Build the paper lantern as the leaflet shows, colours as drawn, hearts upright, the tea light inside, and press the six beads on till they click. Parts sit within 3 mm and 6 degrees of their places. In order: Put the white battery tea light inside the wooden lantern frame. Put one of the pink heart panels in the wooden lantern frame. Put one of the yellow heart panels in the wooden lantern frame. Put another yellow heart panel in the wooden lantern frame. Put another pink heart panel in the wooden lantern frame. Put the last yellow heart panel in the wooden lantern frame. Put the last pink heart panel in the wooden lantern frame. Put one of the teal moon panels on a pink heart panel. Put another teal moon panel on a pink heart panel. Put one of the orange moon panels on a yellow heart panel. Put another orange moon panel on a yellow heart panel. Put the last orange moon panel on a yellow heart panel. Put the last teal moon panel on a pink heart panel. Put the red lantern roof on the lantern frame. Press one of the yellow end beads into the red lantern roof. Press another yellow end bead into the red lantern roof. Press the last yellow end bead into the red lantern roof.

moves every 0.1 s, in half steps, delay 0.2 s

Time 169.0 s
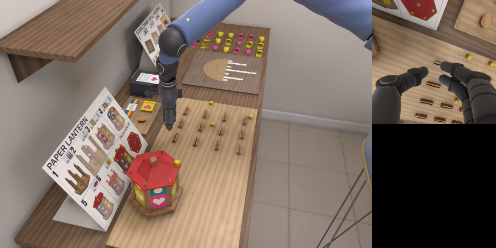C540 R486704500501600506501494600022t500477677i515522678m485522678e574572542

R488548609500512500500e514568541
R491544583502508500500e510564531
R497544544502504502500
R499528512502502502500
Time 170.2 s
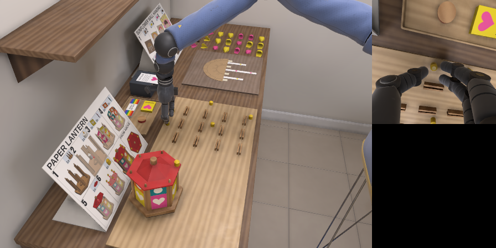C540 R483720526501600506510494599022t500477677i515522678m485522678e577587550

R500528498
R502516498
hold
hold
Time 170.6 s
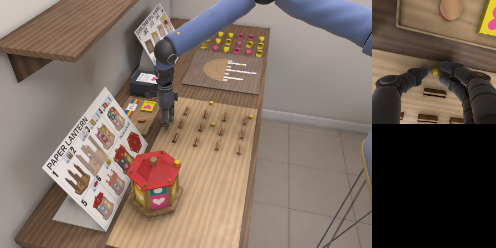C540 R483726525501600506510494599021t500478676i515522678m485522678e576590550

Rt500503501i500496500m500495500
Rm500494500
Rt500504500i500496500
Rt500505500i500495500m500494500
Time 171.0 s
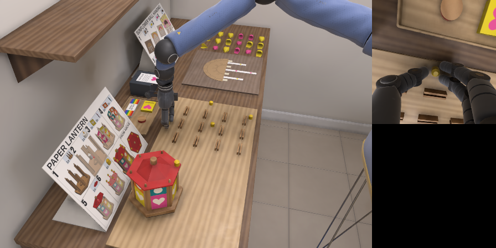C540 R483726525501600505510495599017t500479677i515519678m485518678e576591550

Rt500505500m500494500
Rt500505500i500496500m500494499
Rt500505500i500495500m500494499
Rt500500499i500499500m500499500
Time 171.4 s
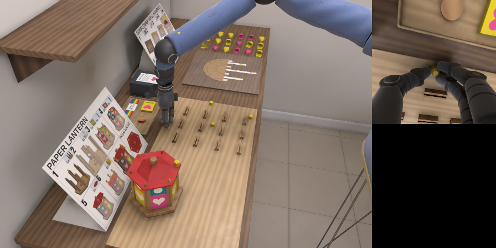C540 R483726525501600505510495599009t500483677i515515678m485512679e576591550

Rt500503499i500498499m500498499
Rt500506497i500496498m500497498
Rt500509497i500495498m500495498
hold
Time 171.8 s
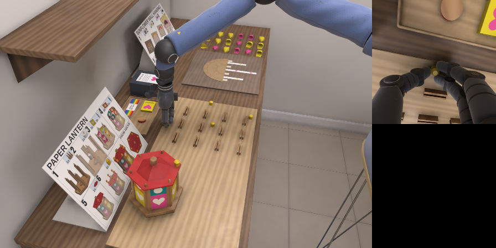C540 R483726525501600505510495599007t500483676i515514678m485510678e576591550

Ri500495498
Rt500507498
hold
R502498500
R502480498
R501460490
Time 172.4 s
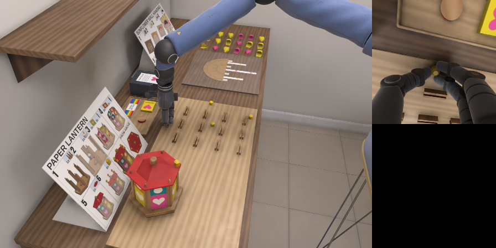C540 R483726525501600506510494599005t500485676i515514678m485510678e576591550

R492442458502496500500
R483436423502492500500
R476434395502490500500
R473438383500490500500
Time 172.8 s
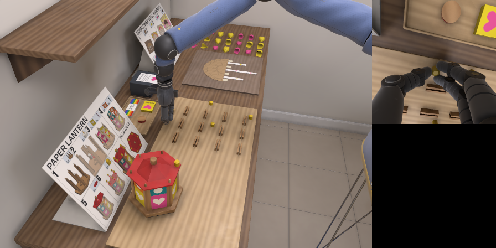C540 R482717520500600506508494599005t500485676i515514678m485510678e575585547

R473438379500490500500
R473438381500490500500e456468426
R473438379502488500500
R473438379502490500500
